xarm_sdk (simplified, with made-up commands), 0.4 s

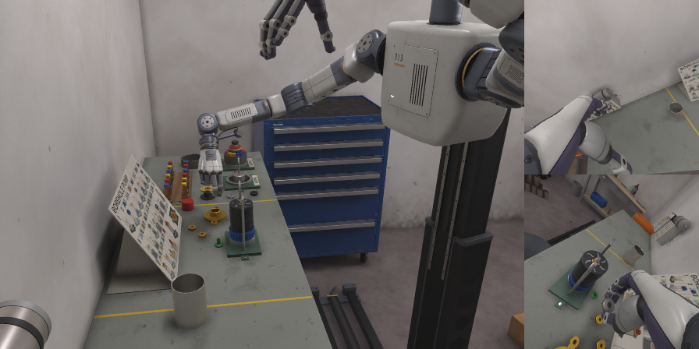R 512 -434 966, 1 0 -100, 22 98 0, 19, tips 15 29 124, 24 64 126, 7 64 125, -10 43 56, -22 42 51. L 531 191 1496, 0 0 -100, -100 0 0, 96, tips 15 12 123, 21 -106 124, 4 -106 125, -13 -107 122, -28 -104 102. Base. Camera 871 873 1589, -34 -86 -39, -93 37 -1
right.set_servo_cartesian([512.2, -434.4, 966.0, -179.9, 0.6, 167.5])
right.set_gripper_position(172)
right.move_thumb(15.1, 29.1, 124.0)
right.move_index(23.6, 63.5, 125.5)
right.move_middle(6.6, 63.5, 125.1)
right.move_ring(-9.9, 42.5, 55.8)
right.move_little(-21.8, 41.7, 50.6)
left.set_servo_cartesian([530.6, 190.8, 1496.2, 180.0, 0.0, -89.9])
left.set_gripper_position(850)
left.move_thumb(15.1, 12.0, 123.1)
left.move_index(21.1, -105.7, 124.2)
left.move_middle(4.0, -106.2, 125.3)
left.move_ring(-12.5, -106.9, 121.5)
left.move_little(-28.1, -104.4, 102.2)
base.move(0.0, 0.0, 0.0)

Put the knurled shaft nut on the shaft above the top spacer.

right.set_servo_cartesian([487.7, -390.4, 1008.5, -179.9, 0.0, 195.7])
right.set_gripper_position(44)
right.move_thumb(15.9, 40.0, 121.2)
right.move_index(22.5, 56.9, 123.7)
right.move_middle(6.3, 58.8, 123.3)
right.move_ring(-10.0, 42.5, 55.9)
right.move_little(-21.3, 41.3, 50.9)
left.set_servo_cartesian([530.5, 190.9, 1496.2, 180.0, -0.1, -89.9])
base.move(0.0, -0.1, 0.0)
